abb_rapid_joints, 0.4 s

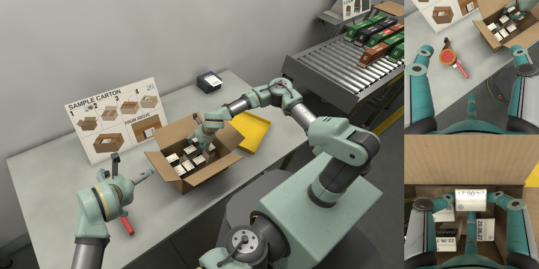R joints 93 19 -108 97 -135 83 2, 569 -53 106, 36 -1 -93, -48 -86 -18, 40, tips 0 -37 146, 31 17 146, -11 5 144. L joints 74 91 -46 127 -100 85 -81, 401 357 346, 52 -37 -77, -19 -93 32, 142, tips 0 82 147, 71 -41 147, -71 -41 147. Torso joints 358. Base. Camera -22 440 1015, 51 -44 -74, -60 -80 6
T_ROB_R: MoveAbsJ [93.0,18.6,-108.1,97.1,-135.4,82.9,2.5], vmax, fine, tool0;
T_ROB_R: g_MoveTo 39.9;
T_ROB_R: Set_thumb [0.0,-36.8,146.4];
T_ROB_R: Set_index [30.6,17.1,146.0];
T_ROB_R: Set_middle [-10.9,5.2,144.2];
T_ROB_L: MoveAbsJ [73.9,91.5,-46.0,127.4,-99.6,85.2,-80.7], vmax, fine, tool0;
T_ROB_L: g_MoveTo 142.1;
T_ROB_L: Set_thumb [0.0,82.0,146.6];
T_ROB_L: Set_index [71.1,-41.0,146.5];
T_ROB_L: Set_middle [-71.1,-41.1,146.5];
Set_torso [357.8];
Set_base [0.0,0.0,0.0];

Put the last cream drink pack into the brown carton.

T_ROB_R: MoveAbsJ [92.0,18.5,-108.5,96.6,-136.0,82.3,2.7], vmax, fine, tool0;
T_ROB_R: g_MoveTo 46.6;
T_ROB_R: Set_thumb [0.0,-40.9,146.7];
T_ROB_R: Set_index [34.2,19.1,146.5];
T_ROB_R: Set_middle [-14.5,7.4,144.7];
Set_base [0.0,-0.1,0.0];
